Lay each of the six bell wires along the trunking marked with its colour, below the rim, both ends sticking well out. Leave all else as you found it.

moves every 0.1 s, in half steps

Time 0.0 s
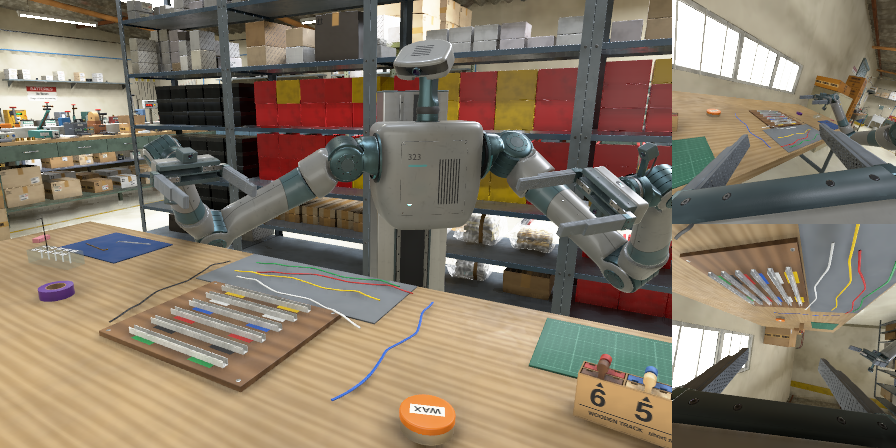C515 R445546466563522426577498564128e411591575 L590551461402509481479457588128e682605527

R501498503 L501498503
R501492503 L501494503
R501480503e500482500 L501480503e498482499
R501460503e500462500 L501462503e498464499
R503442503e499444497 L503442503e499446497
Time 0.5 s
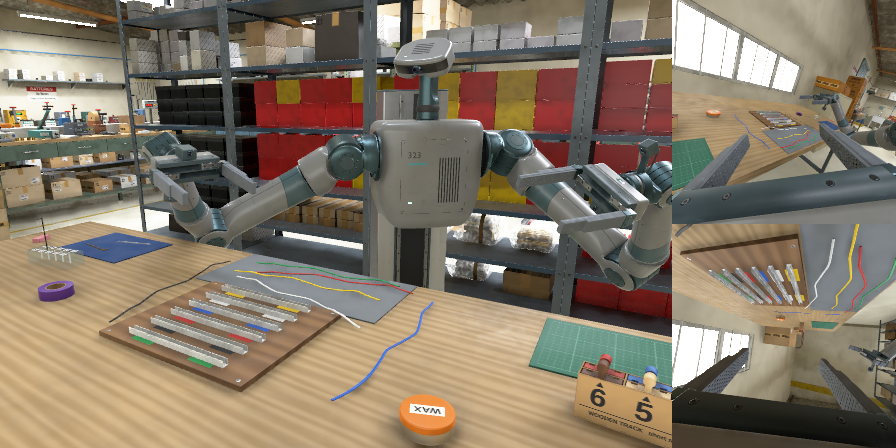C515 R445543466563522426577498564128e411589575 L590548460402509481479457588128e682603527

R503430503e495436496 L503432503e501438494
R504432502e495438496 L504434502e501440494
R502440501e497442497 L502442501e499444497
R502444501e500446500 L502446501e498446499
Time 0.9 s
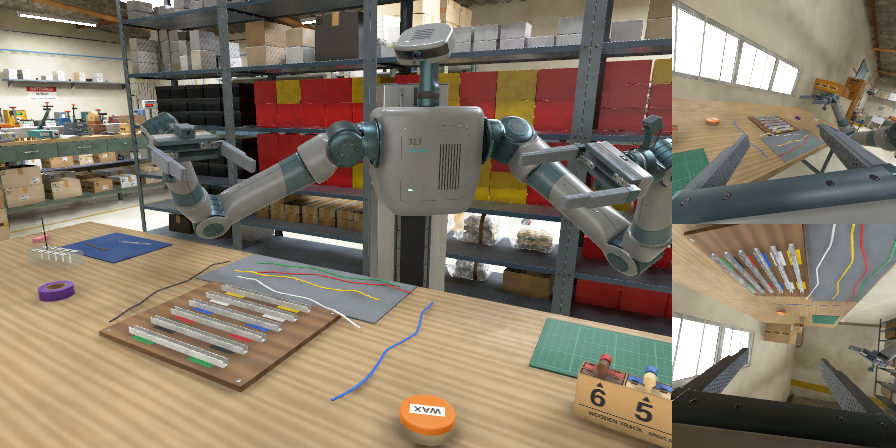C515 R445532466563523426577498564128e410579574 L591538461402509481479457588128e682593526

R501446503e502446501 L501446503e497448501
R501454503e503452503 L501454503e498452505
R503470503e505468502 L503470503e498468505
Le498484504
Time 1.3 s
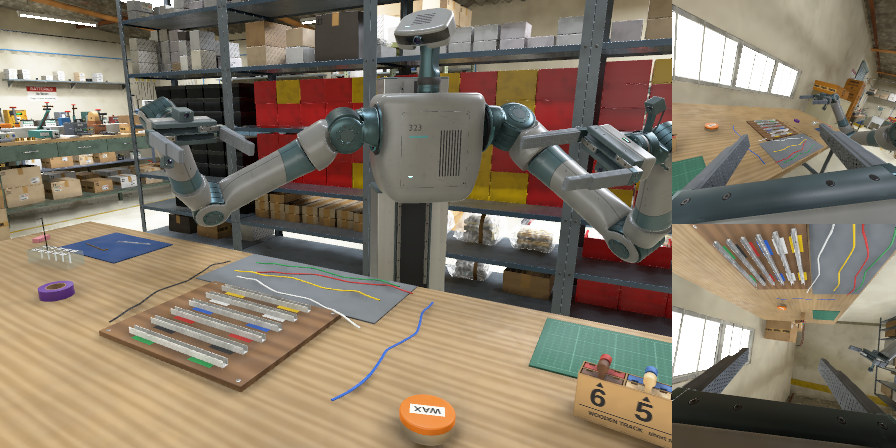C515 R445525466563523426577498564128e411571575 L590530461402509481479457588128e682585527

hold
hold
L501496503
hold
hold
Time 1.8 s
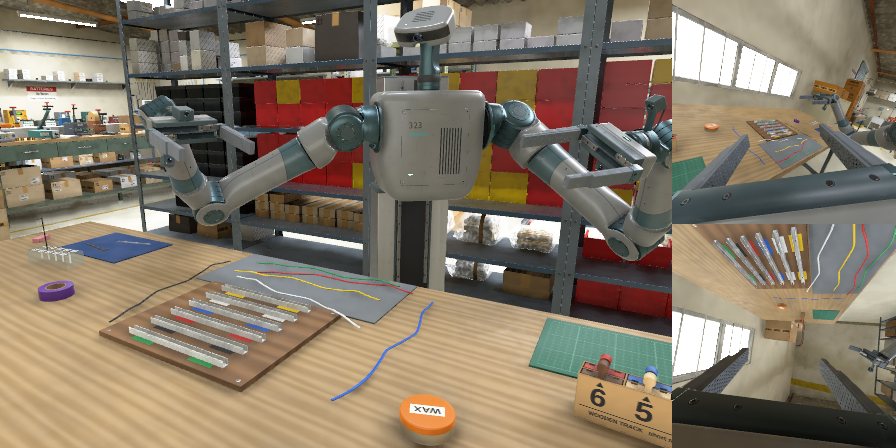C515 R445525466563523426577498564128e411570575 L590530461402509481479457588128e682584527

R531518461498498504500 L496502500505496489500
R558540421499496506500 L490506498511494476500
R581560390499490513500 L484510497515490467500
R586566383499486517460 L480514495516490465500
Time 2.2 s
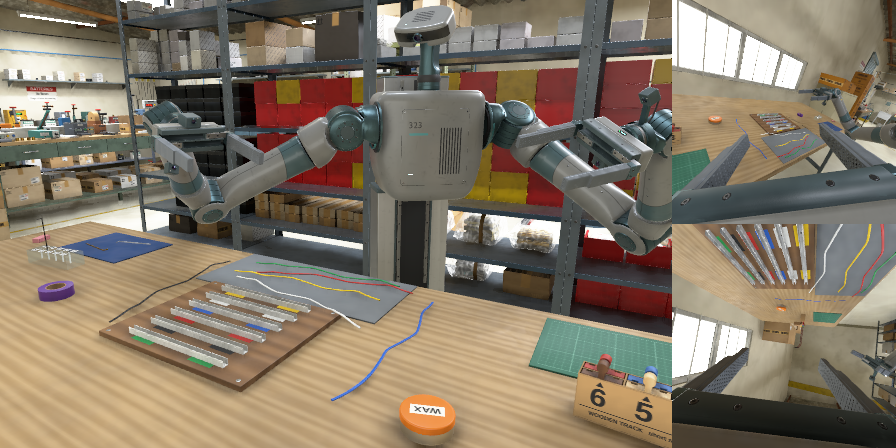C515 R452530456564524427575501566128e410568570 L589531460404519479473455585128e685579524

R582564392498482523460 L477514496516490465500
R575560402499478526460 L475512497516490465500
R564552417498478528460 L477512496514490469500
R554544430499480526460 L477512496513492471500
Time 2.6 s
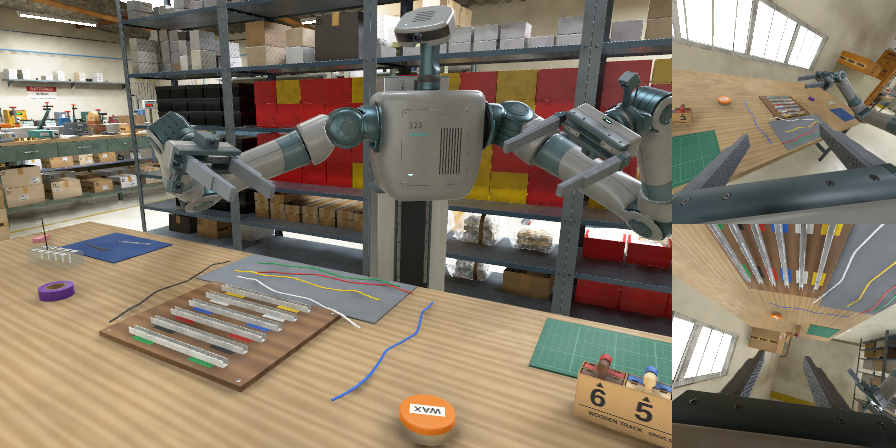C515 R465541438569533435565510575055e407556557 L584533459411539477459455579128e686567517

R545540439497482525460 L477514496512492473500
R544536443499480526467e529498408 L477514498512492475500
R544538443497478530500e551528387 L475516497510492474500
R547538440498474532500e569540373 L474516499510494474460
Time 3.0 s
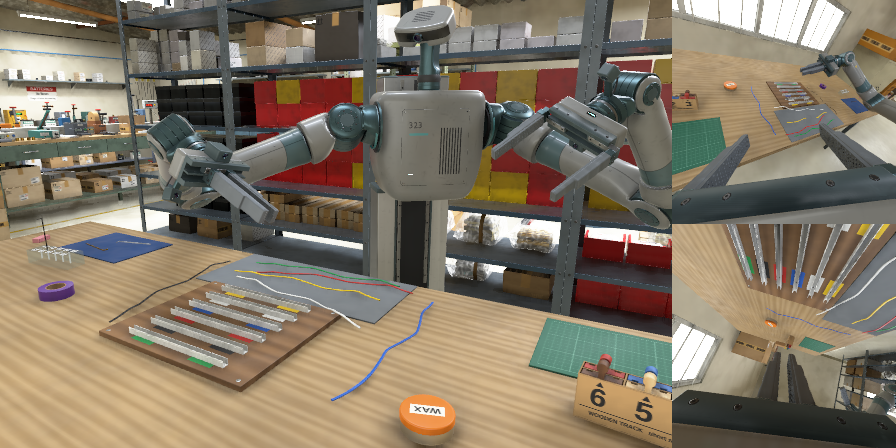C515 R472548428570543443554520582013e410554543 L580536458419554476449456574128e683559510

R552542434498470539500e578526362 L470520497513492471460
R557546429499466546500e584502358 L467526496514490469460
R557548429497462549500 L460532495516490465460
R555548433498460552500 L458536496516490465460
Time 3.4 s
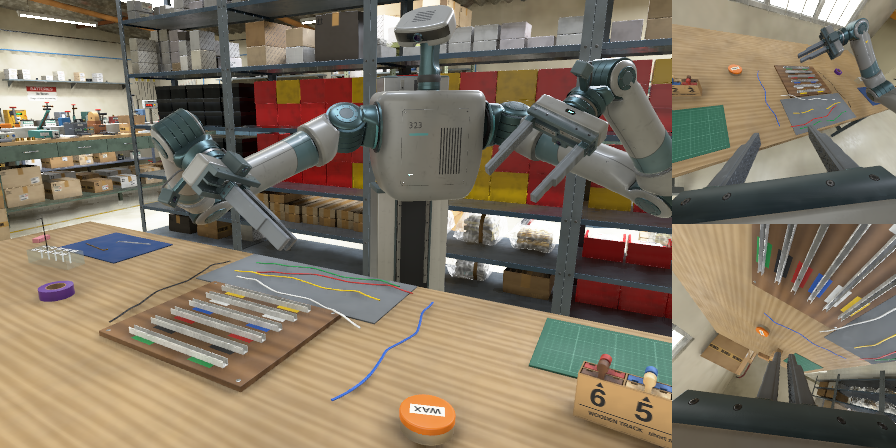C515 R481556416568559457531531590013e424556520 L574541457431569477438461568073e677550502

R550546435498460552500 L456538495517490464460
R546542437498460552500 L453542496517490464465
R543540440498460552500 L453546496515490463500
R538538445498460552500 L451552497515490463500
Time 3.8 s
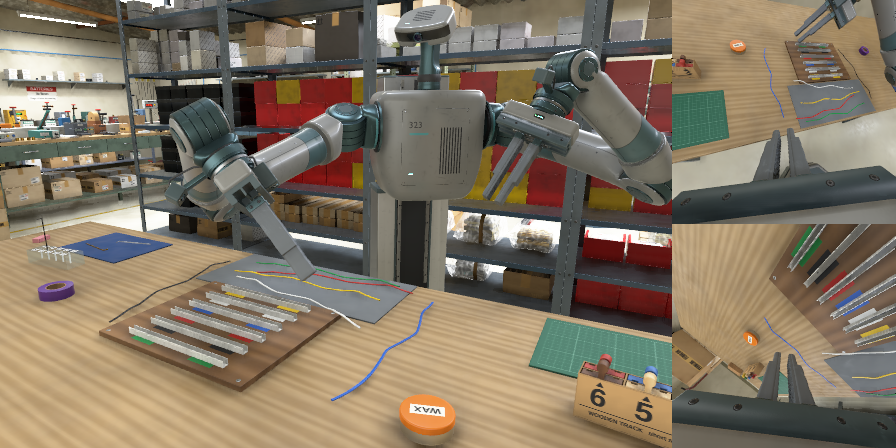C515 R488564405557577471499536593013e438548501 L566548456449584482427468560012e664541494

R536536446496460551500 L451556497515490463500
R532534449496460551500 L449560496516488465500e413448465
R530534448496460551500 L449564496516488465500e417438469
R529532452498460552500 L449570496516488465500e418436473
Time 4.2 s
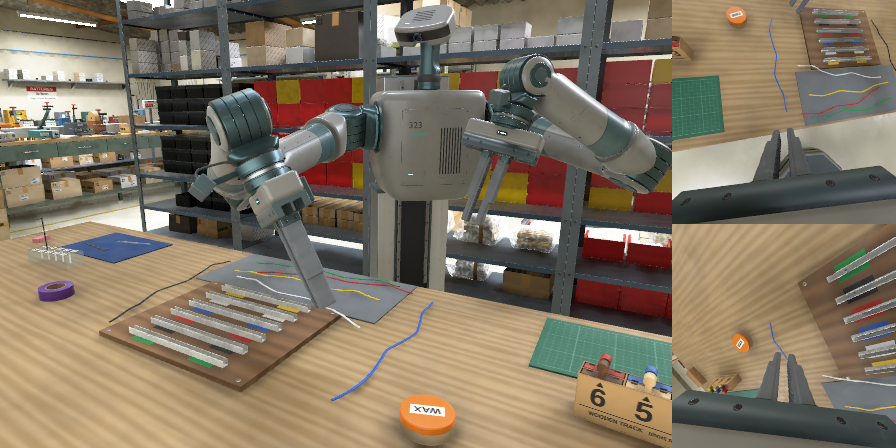C515 R494571396538591482467532589013e453539487 L557558455468594488418479553012e650533488

R527530451498460552500 L449574496514490465500e401454477
R524528452496460551500 L447578496514490465500e394470482
R524528452496460551500 L449578496513490466500e389476487
R521528455496460551500 L455576497513492471500e394480491
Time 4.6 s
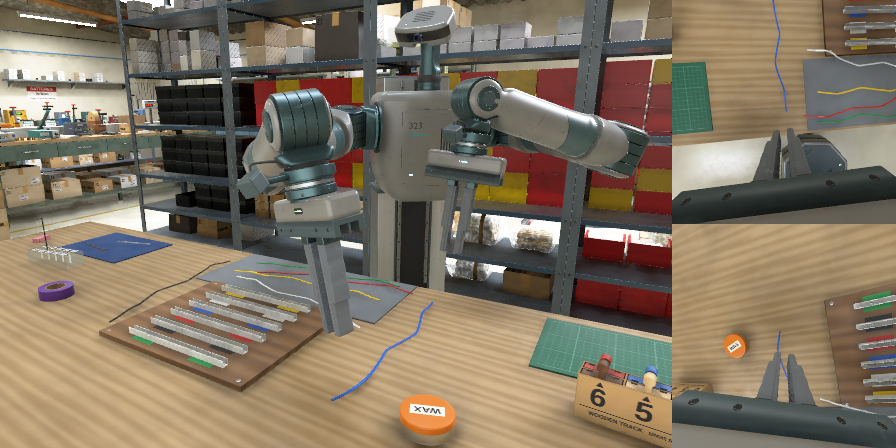C515 R498576387514598488439519577013e472530477 L548572454489599495412493547012e633526484

R521528459497460549500 L466568498510494478500
R516532465497464545500 L477560498506496487500
R513540475497476531500 L487552500501498494500
R508546486 L495544502
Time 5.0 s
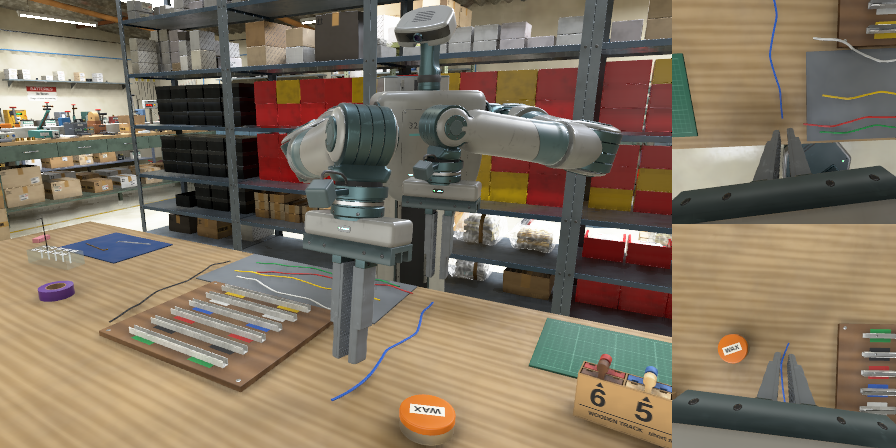C515 R501581381492599488422501563013e490524473 L543583453500600500410499544012e622526484

R504536495 L497528501
hold
hold
hold
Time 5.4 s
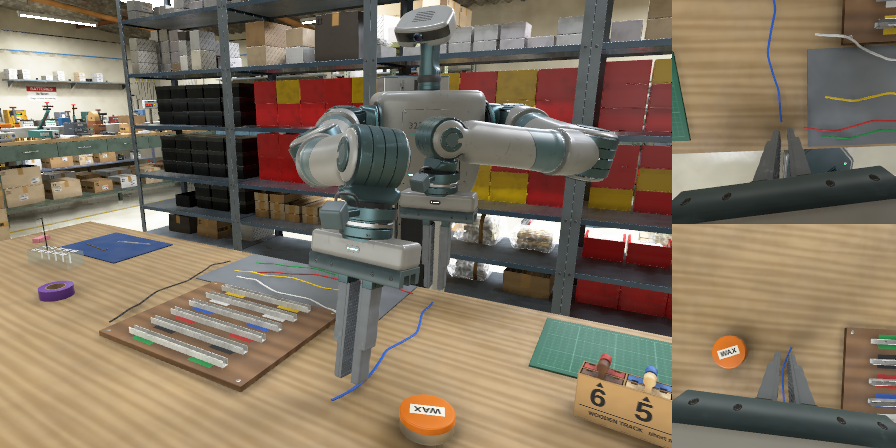C515 R501586379489599487421500561013e492526472 L543586453500600500410500544012e622528484

hold
hold
hold
hold
R502496510 L503496503
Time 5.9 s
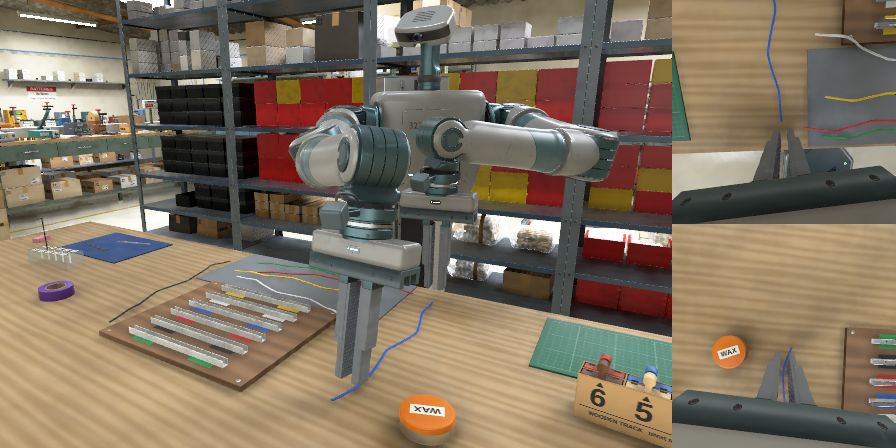C515 R501586379490599487421500561013e492526472 L543586453500600500410500544012e622529484

R504494511
hold
L503496503
hold
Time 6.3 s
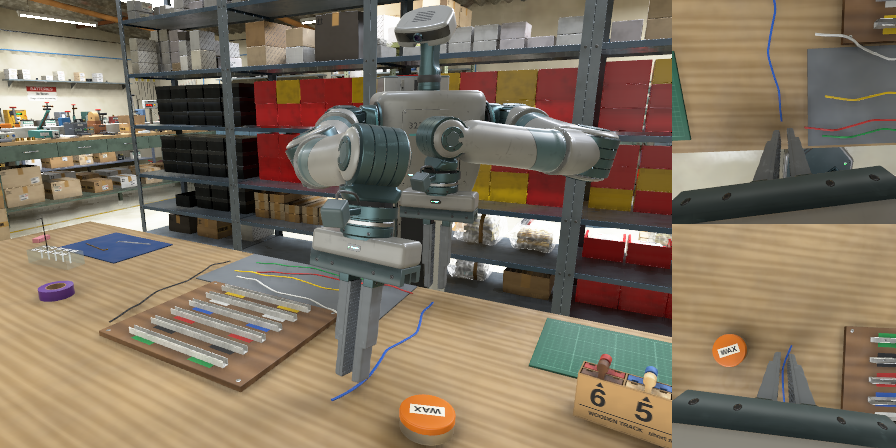C515 R501586380489599486421500562013e490527473 L543586453500600500410500544012e622528484

hold
hold
R512508521507504494500 L494510484500506500500
R521518536514506489500 L486520467500510500500
R520526538517508488500 L485528465500512500500
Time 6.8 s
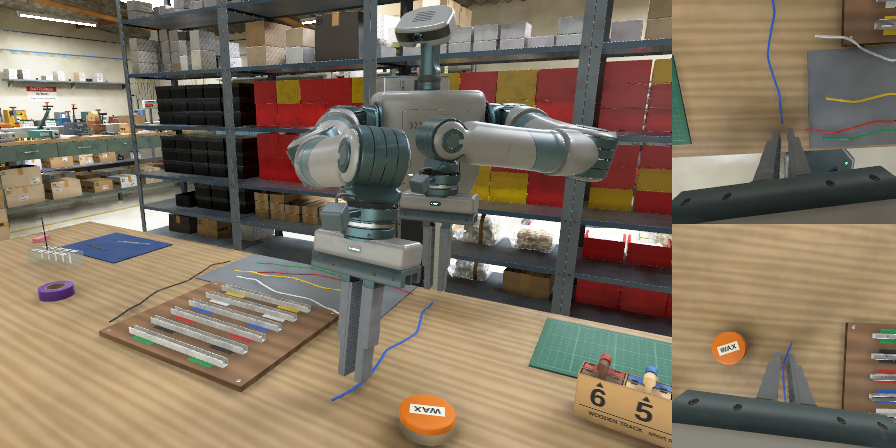C515 R503587382492599490422500563013e491527473 L542587451500600500411500546012e620529484

R514526528 L489528475500508500500
R508522517 L496522489
R504516511 L501518498
R501510507
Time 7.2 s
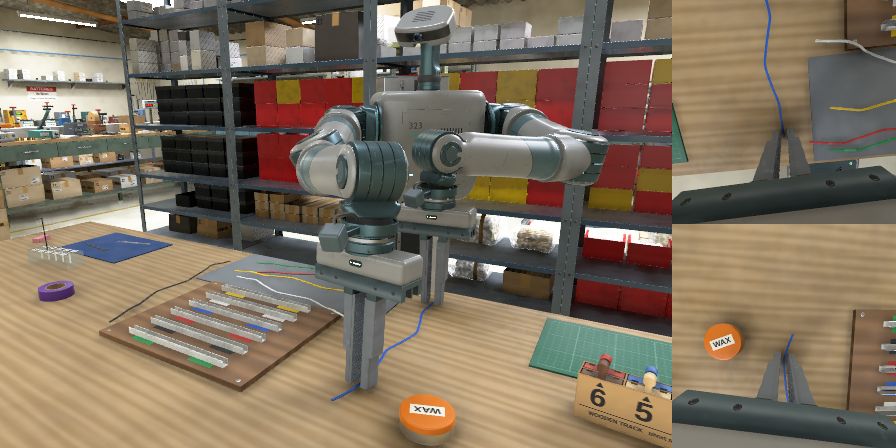C515 R504592385495600495424500564013e492529472 L541592448500600500413500549012e617530485

hold
hold
hold
R502498505500500500497 L501502503500500500497
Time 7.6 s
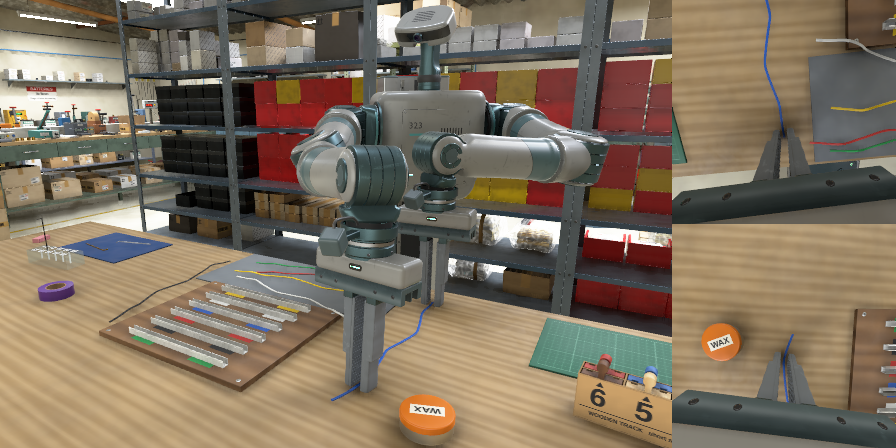C515 R504592385495600495424500565013e492529472 L541592448500600500413500549012e617531485

R502498505500500500496
L501502503500500500497
R501498507500500500497
L501502503500500500497
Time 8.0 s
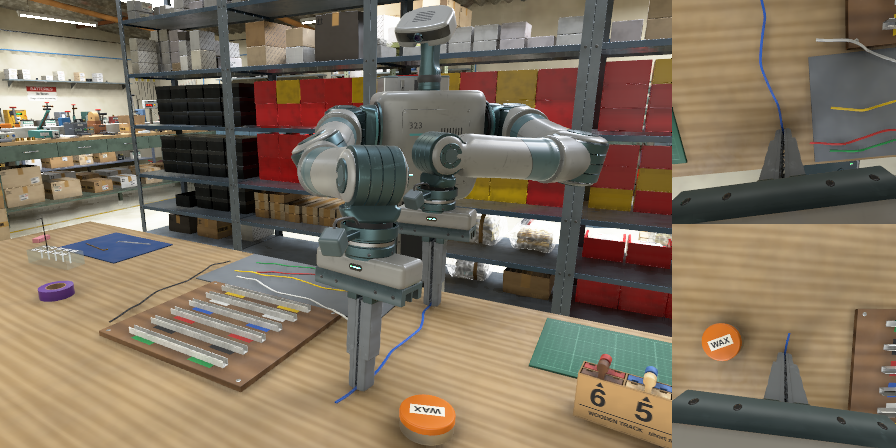C515 R504592385495600495424500565002e493529472 L541592448500600500413500550000e617531485

hold
hold
hold
R500480504502488495497 L503484503494500493500
R501464503504476491500 L503466503491500485500
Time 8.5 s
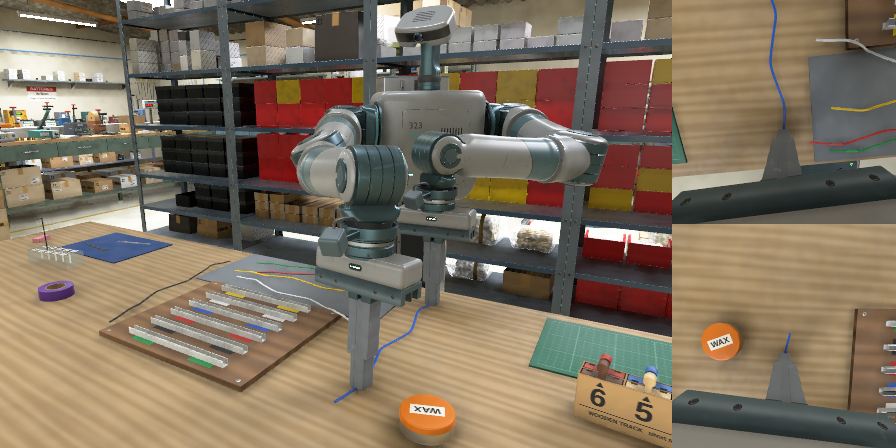C515 R504592385495600495423500564000e493529472 L541592448500600500413500549000e617530485

R499456502498472479500 L504456506487502476500
R501458503489476471500 L504456506484502473500
R495466502483484464500 L505466509483500470500e450448504
R494472499481488460500 L503472508485500471500e453446507
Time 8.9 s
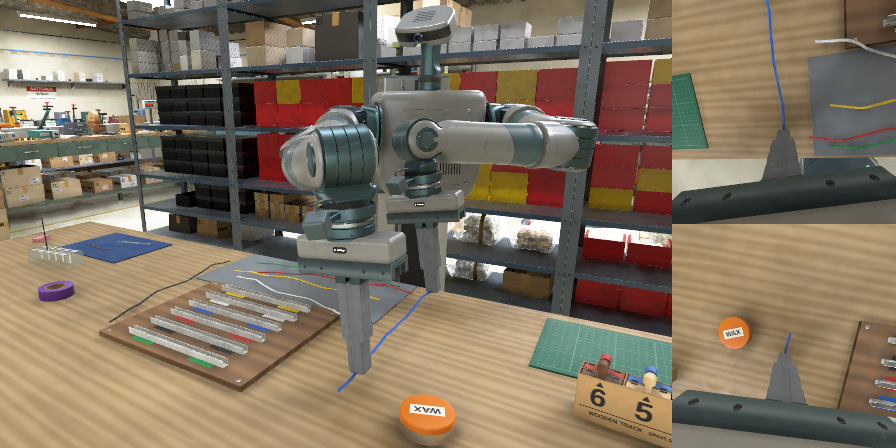C515 R504586384511599492415513552000e485528474 L541586448515598491415517549000e610523485

R498478499485492471500e440530516 L505480509489500480500e462456502
L507488508494500489500
R502492501494500493500
hold
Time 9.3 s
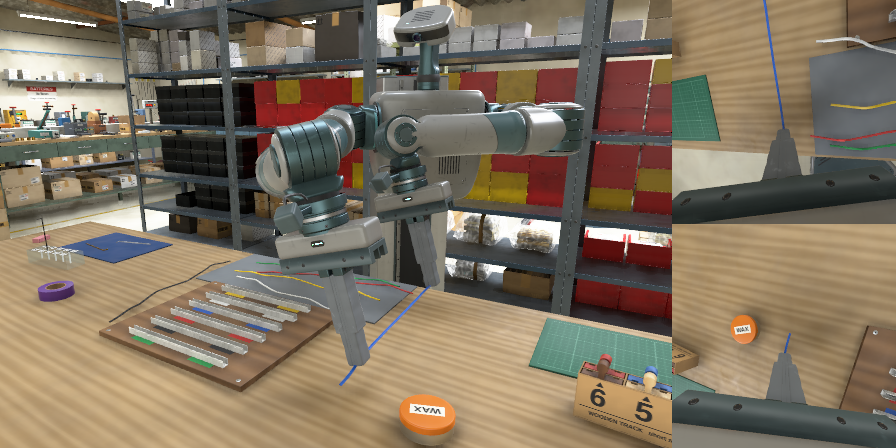C515 R504584384524596487416527547000e476532476 L541584448523596485417528548000e606517486

hold
hold
R458496516497516501500 L498498499500516496500
R421496530496532498500 L494496493496530489500
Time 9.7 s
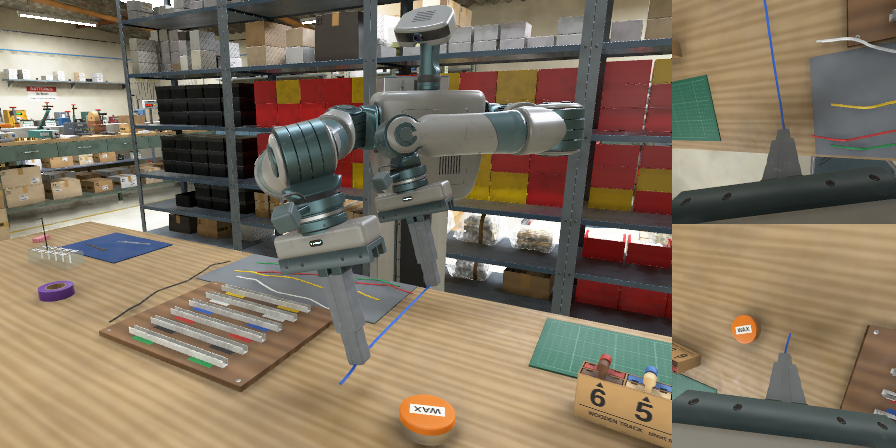C515 R503583384525596487417528549000e474533477 L541583448524596485418528549000e606517486

R389496546495544498500 L490496484493542486500
R383494554494548495500 L484496482491546485500
R383494559494548495500 L484496477489548486500
R389494561494550495500 L484496473488548488500
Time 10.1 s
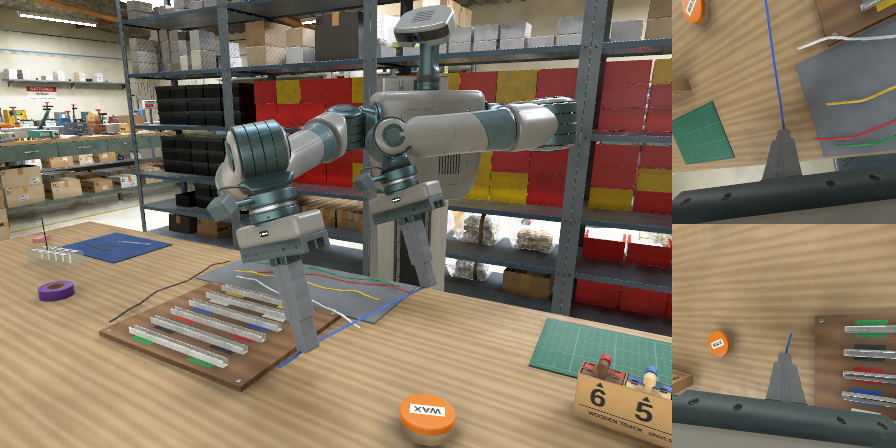C515 R485583392523595478433531567000e453541488 L538583445526593473435537566000e603514486

R392494563493550497500 L481496469488548488500
R395494566493550497500 L477496468488546488500
R399494568493548497500 L472496465487546490500
R400494571495548498500 L468496464484548491500
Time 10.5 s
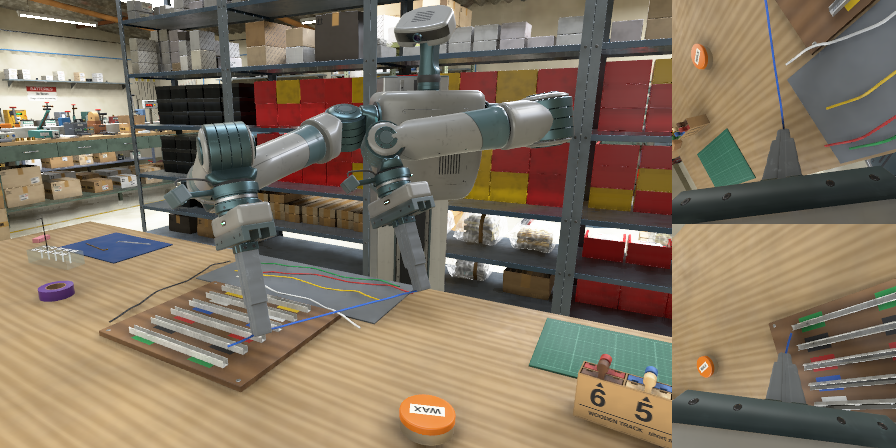C515 R469583403518593469454536581000e435545502 L534583439522589460457546578000e601512487

R405494573494548499500e423512586 L465496460484548493500
R409494575494550499500e426506589 L462496458484548493500
R413496575494550499500 L459498455483546494500
R417496576493550501500 L453498454482546496500
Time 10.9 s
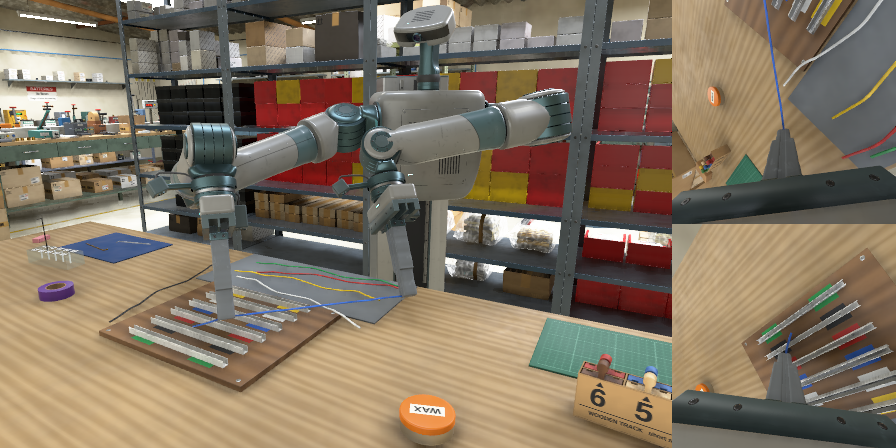C515 R454582415510592462478539589000e422546517 L526582432512584447481555581000e600511487

R420498578493548501500 L449500453482546496500
R425498578493548501500 L446500454481546498500
R430500580493548501500 L441500451483548499500
R433500579493548501500 L438500452482548501500
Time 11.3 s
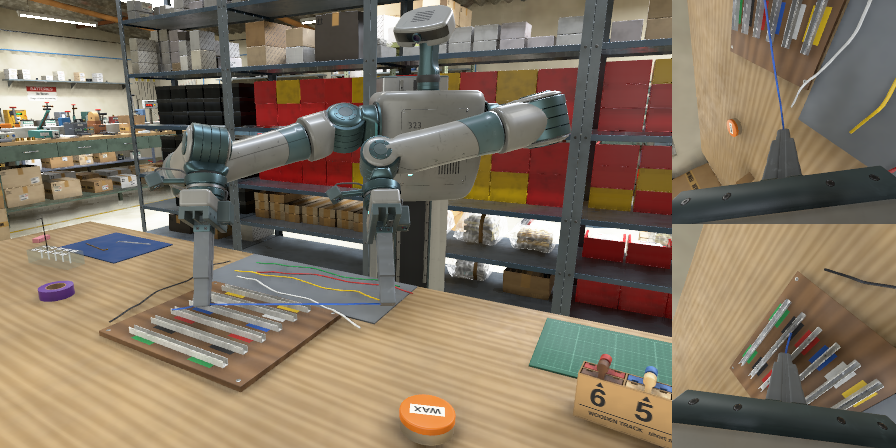C515 R442582427499590457503543590000e411542533 L516583424497578437503563578000e599513487

R439500580492548503500 L434500452481548502500
R443500577494550504500 L429500452480546504500
R447500577494550504500 L425500453480546504500
R451500574494550504500 L422500454481546507500
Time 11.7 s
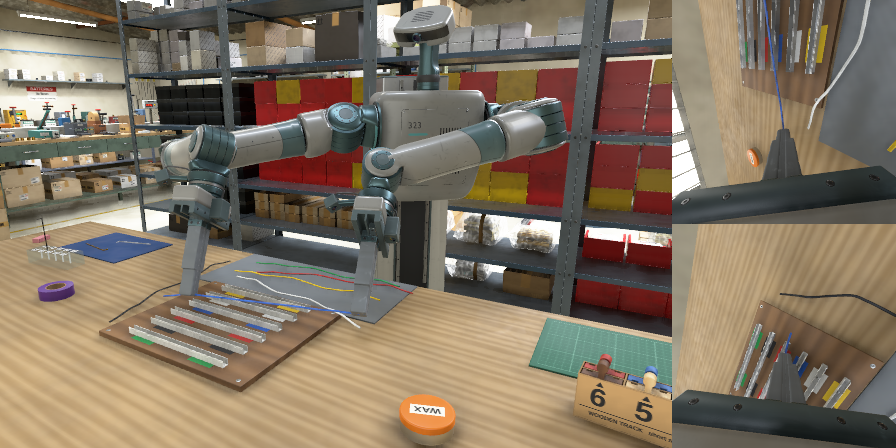C515 R433583439487588455526547584000e405535545 L504583416478571433522570568000e598516487

R457504570494546504500 L422504458484544506500
R465508563496540505500 L431508464486540507500
R477508546498528504500 L454508475491526505500
hold
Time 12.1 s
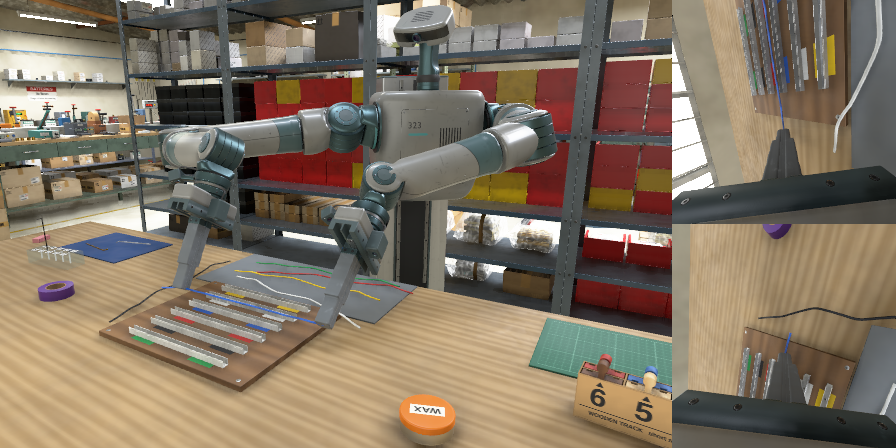C515 R427584449475587456544550575000e402529552 L491584411460565435534576556000e594522488

L499498493497504501500
L507496494
hold
hold
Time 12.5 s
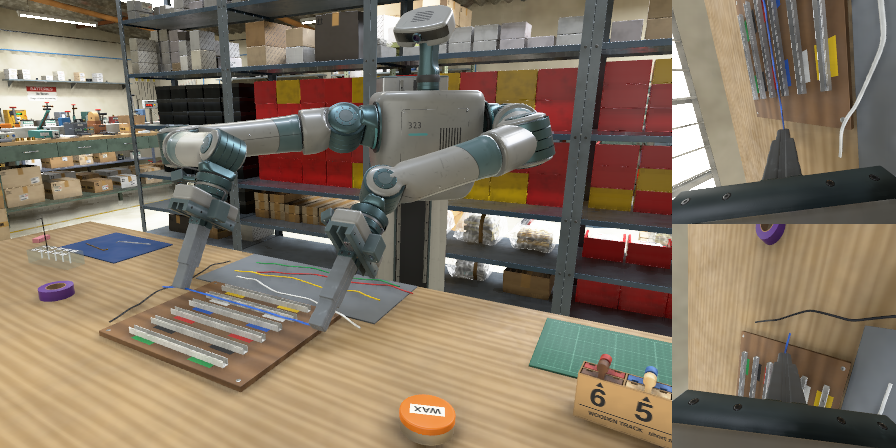C515 R427584450474587457546550574000e402528553 L489585410458564436535577554000e594523489

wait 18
R496502500 L507502494
R495506498 L503508493
R495510498 L503514493
R497514501 L504518495
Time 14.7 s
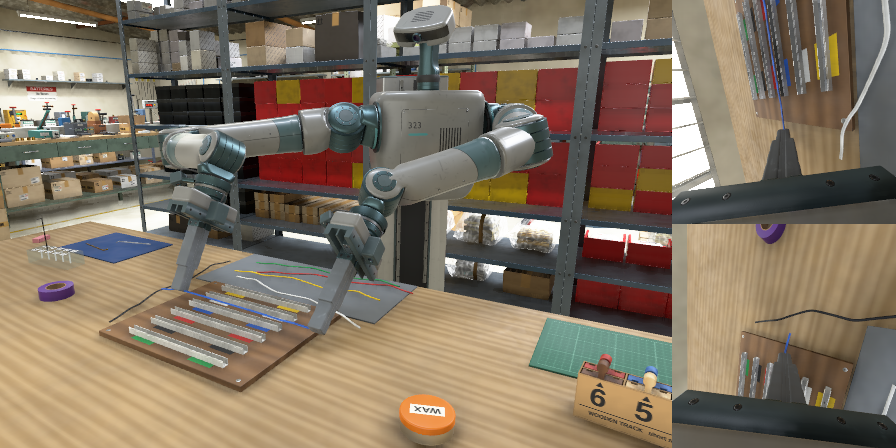C515 R426585449474587457546550574000e402529552 L489586409459564436534577554000e592524489

R498514504 L507518499
R500514504 L507518499
R498510504 L507512499
hold
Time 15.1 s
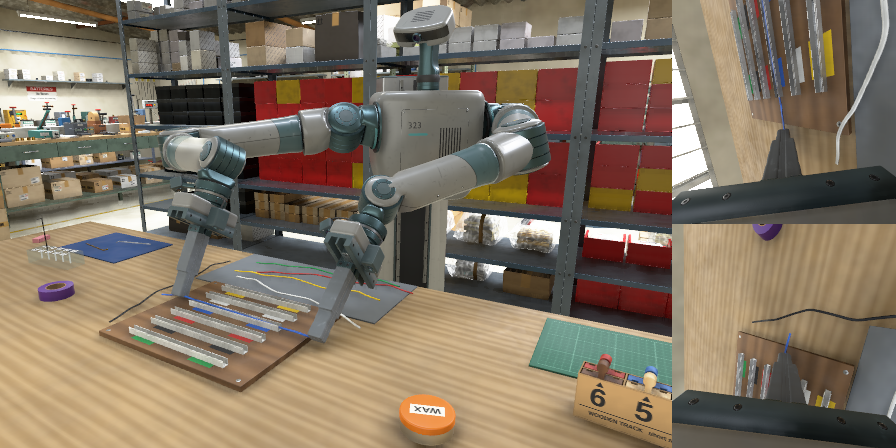C515 R426588449474587457546550574000e402530552 L489589409459564436534577554000e592526489

R498500504
hold
hold
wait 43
R498494504500502500513 L507492499500498500513
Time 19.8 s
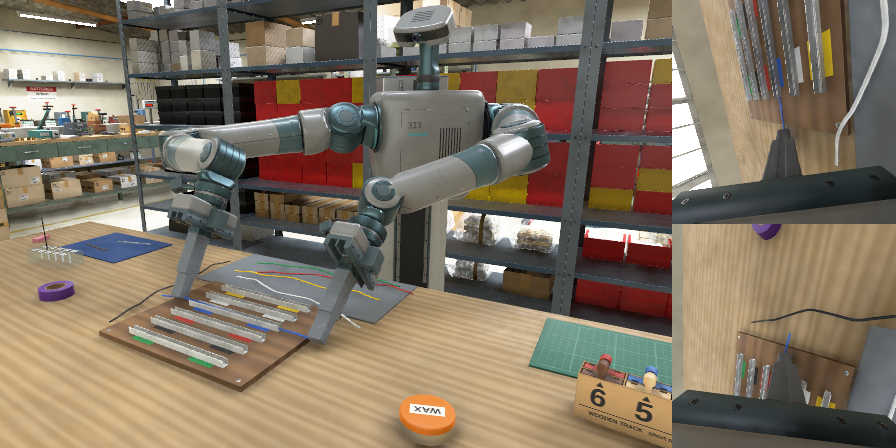C515 R426588449474587457546550574000e402530552 L489589409459564436534577554000e592526489

R498492504 L507488499
hold
R503492503 L505490504500500500500
R508482512502500501500 L518480519503500499500
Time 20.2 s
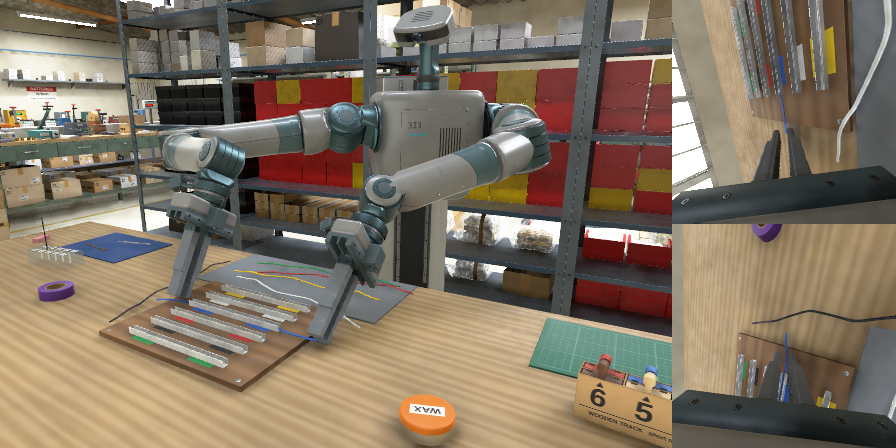C515 R426588449474587458546550573013e402530552 L490588409459564435534576555013e592525489

R513472524503500499500 L535466534506500496500
R518468537508500497500 L553460542512498492500
R521470545511502494500 L567464541517498488500
R522480552516502490500 L579474534525496485500
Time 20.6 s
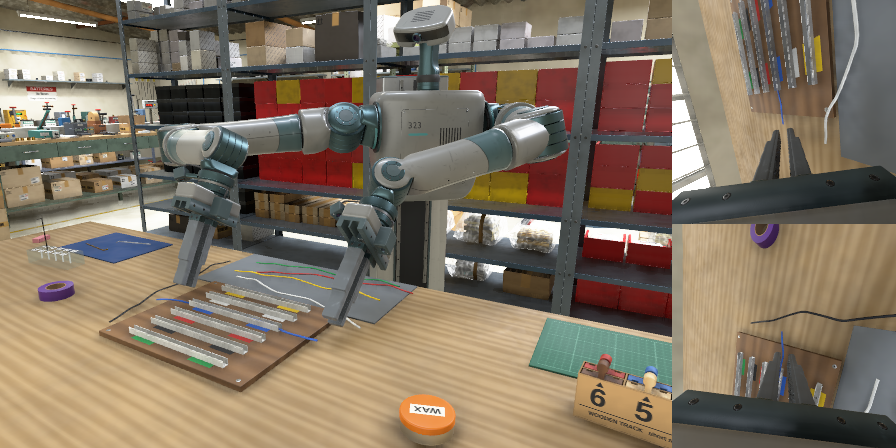C515 R428583454475588461547547575013e402527554 L497583414462569438536572559013e600519487

R522488558518502489500 L589482527531496481500
R524494564522502486500 L595492523539494478500
R527496567522502486500 L597496522539494476500
R527498567522502486500 L597502522541494477500
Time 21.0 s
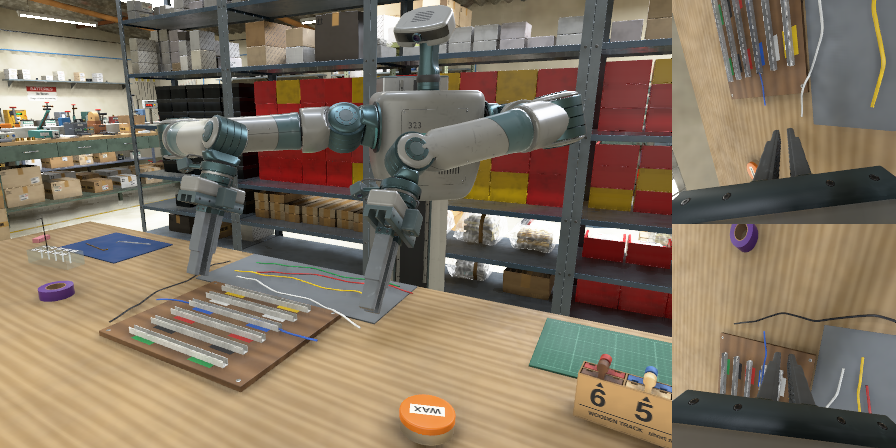C515 R432582464481594471551535579013e401523556 L511581418472583452542556572013e607512486

R525502566524502487500 L597502522540496479500
R525502566525500485500 L599504523540496479500
R525504566525500485500 L597504522540496479500
R525504566523502484500 L597506522540494479500
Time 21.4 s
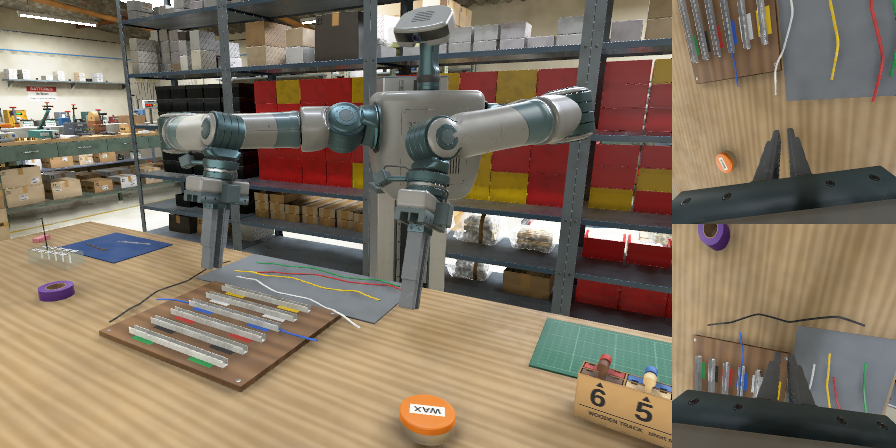C515 R436583474489598484554520582013e400520559 L527582421484595471545533583013e611511485

R527508567522502486500 L597506522540494479500
R527516567522502486500 L597510522540494479500
R524524564522502486500 L594512521538494480500
R519520546516502490500 L567510517526496486500
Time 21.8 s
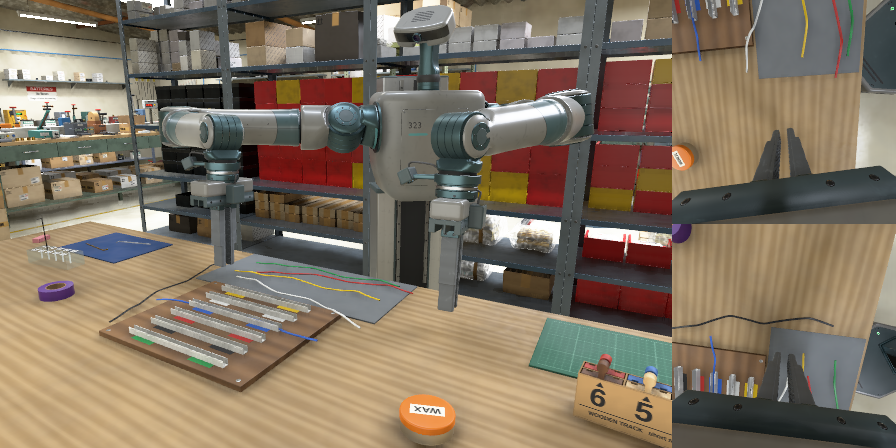C515 R440586485497600496556505583013e400516562 L543584424496600494544507589013e610512485

R510512526 L537504510515498491500
hold
hold
hold
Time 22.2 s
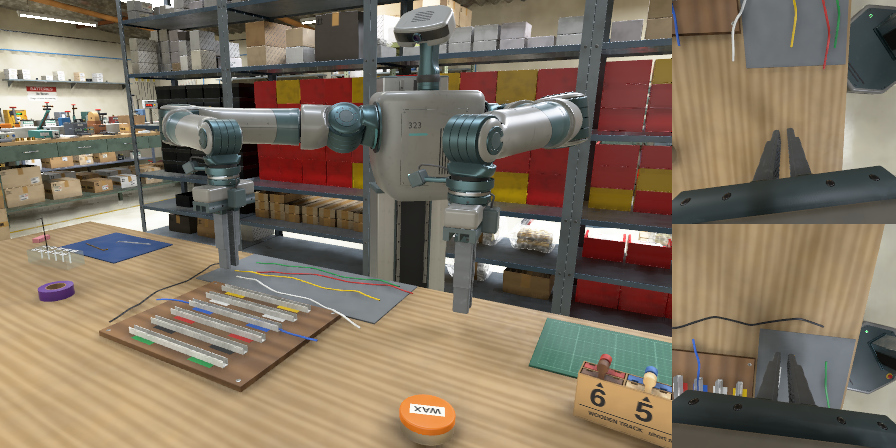C515 R441587488500600500556500583013e400515562 L548585425500600500544500590013e608513485

hold
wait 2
R501498498
hold
R501498498
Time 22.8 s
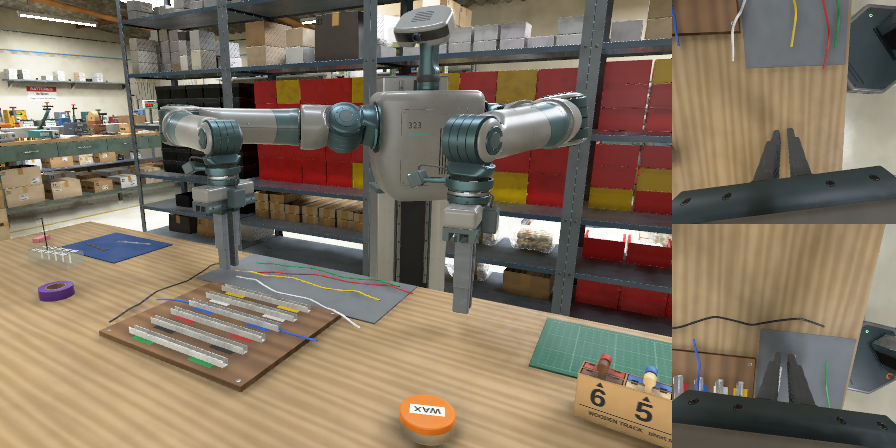C515 R441587488500600500556500583013e400516562 L548585425500600500544500590013e608513485

hold
hold
hold
R521502488500498500500
R538508474
